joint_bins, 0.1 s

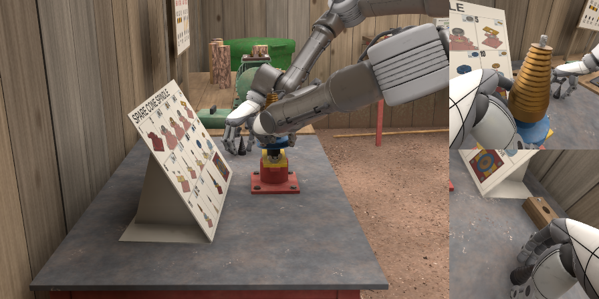R joints 71 64 -108 89 58 -11 40, 703 -340 19, 0 0 -100, 86 51 0, 37, tips 14 24 134, 25 77 135, 7 77 135, -11 43 72. L joints 69 42 -87 87 -89 9 -136, 607 -75 123, -21 -69 -70, -93 35 -6, 42, tips 13 -14 133, 26 -96 135, 7 -49 67, -11 -47 60. Torso joints 711. Base. Camera 666 1177 474, 6 -96 -29, -100 -5 -3

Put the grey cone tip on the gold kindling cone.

128 128 128 128 128 128 128 91 128 129 128 128 127 128 128 127 129 128 128 128 128 128 128 128 128 128 128 68 128 128 128 128 128 128 128 128 128 128 128 128 128 128 128 128
